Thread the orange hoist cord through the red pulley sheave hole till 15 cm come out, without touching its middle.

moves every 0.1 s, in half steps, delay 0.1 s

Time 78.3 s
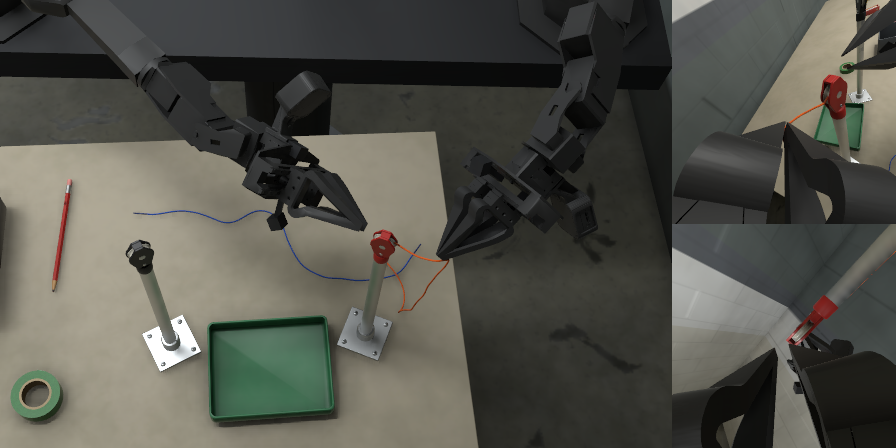C563 R518717357580484442547577543012 L539721346436544437469560574001

hold
hold
L501456506
L506448508491500505500
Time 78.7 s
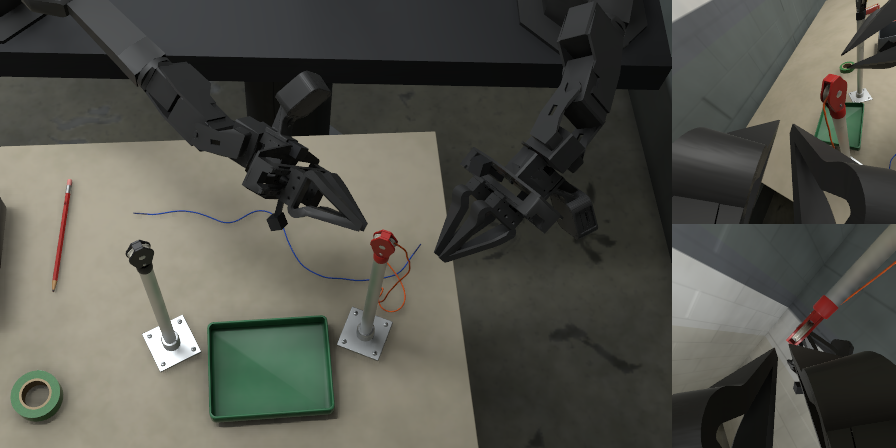C563 R518717357580484442547577543012 L539721346436544437469561574011

L508444512491500509500
L508446521493498522500
L506452526496496531500
L498464523499494538500
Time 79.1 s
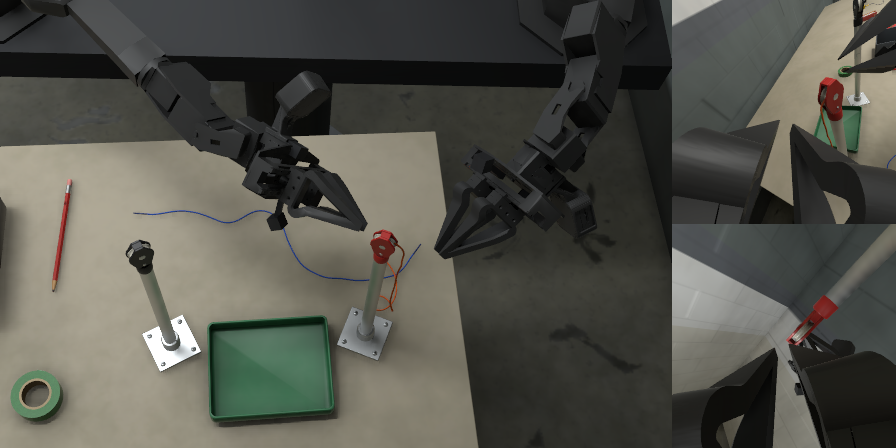C563 R518717357580484442547577543012 L540721347433540438466558574011

L493478517503494537500
L491492509505494531500
L490496507506496529500
L485500510506496533500
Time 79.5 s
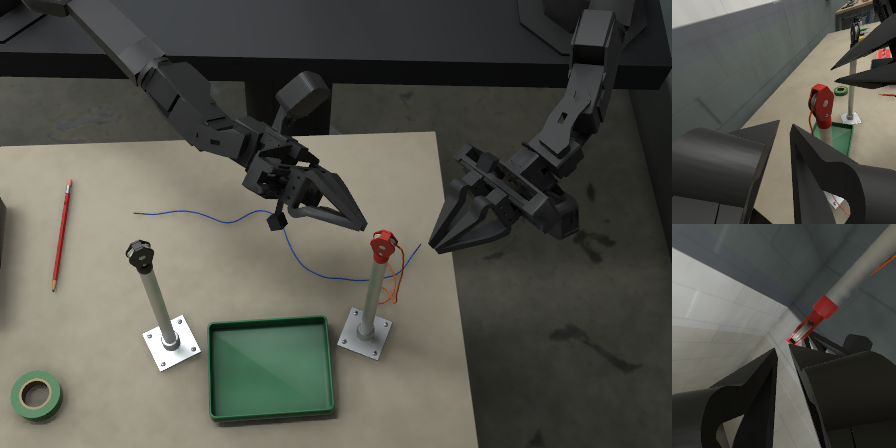C563 R518717357580484442547577543012 L538723349429531437455548575011

L483504511507496537500
L483508511507494537500
L484506508506494530500
L488502506506496524500
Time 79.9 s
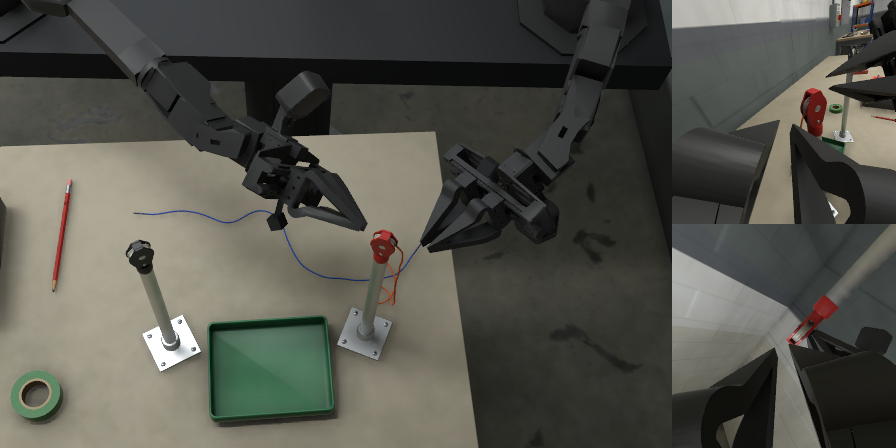C563 R518717357580484442547577543012 L536726350425521437446537576011

hold
L495494503501498511500
hold
hold
